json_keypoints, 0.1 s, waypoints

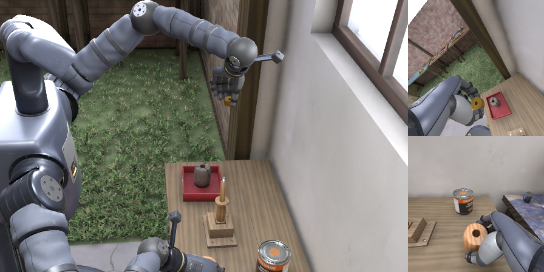R 458 -176 78, 22 48 -85, 91 -42 0, 51, tips 15 12 124, 21 78 125, 3 78 126, -12 72 122, -28 90 109. L 560 162 407, -1 0 -100, 8 -100 0, 24, tips 14 -27 124, 21 -65 125, 5 -67 125, -12 -61 122, -28 -62 110. Base. Camera 294 -1014 1117, 13 81 -57, 99 -13 4
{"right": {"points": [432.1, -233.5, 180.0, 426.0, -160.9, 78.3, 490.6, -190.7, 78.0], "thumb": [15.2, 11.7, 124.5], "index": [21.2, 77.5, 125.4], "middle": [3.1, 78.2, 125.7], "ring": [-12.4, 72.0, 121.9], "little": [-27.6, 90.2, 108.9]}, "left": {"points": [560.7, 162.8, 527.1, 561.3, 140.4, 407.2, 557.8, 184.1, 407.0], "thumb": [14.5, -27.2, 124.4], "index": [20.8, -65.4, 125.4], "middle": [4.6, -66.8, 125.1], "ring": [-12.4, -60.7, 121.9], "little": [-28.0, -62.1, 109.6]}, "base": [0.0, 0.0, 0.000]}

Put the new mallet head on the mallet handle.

{"right": {"points": [437.1, -218.3, 224.1, 437.4, -148.7, 122.3, 489.0, -172.4, 122.1], "thumb": [16.2, 29.0, 122.4], "index": [21.0, 67.2, 124.2], "middle": [3.7, 70.5, 124.2], "ring": [-12.4, 71.6, 121.8], "little": [-27.5, 90.4, 108.9]}, "left": {"points": [559.3, 162.8, 527.1, 559.8, 147.3, 407.2, 557.8, 176.2, 407.0], "thumb": [15.6, -39.3, 121.3], "index": [20.4, -58.5, 123.2], "middle": [4.2, -60.7, 123.1]}, "base": [0.2, 0.0, 0.000]}
